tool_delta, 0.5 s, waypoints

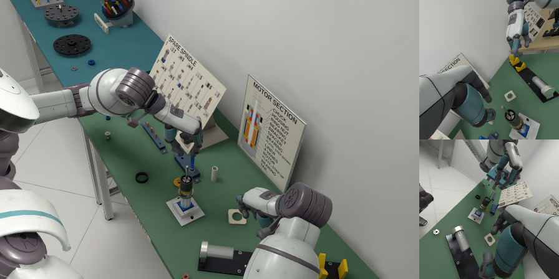R 178 925 611, -1 100 0, -50 -1 87, 27, tips 24 25 133, 25 91 135, 9 54 93. L -11 878 833, 13 99 -2, -99 13 3, 6, tips 21 -39 153, 24 -77 155, 9 -54 92. Base. Camera 1143, 5 70 71, 100 -7 0

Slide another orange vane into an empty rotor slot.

R500501500500500500501t500500500i500500500m500500500 L356580542503518458501t500500500m500500500 B500500500
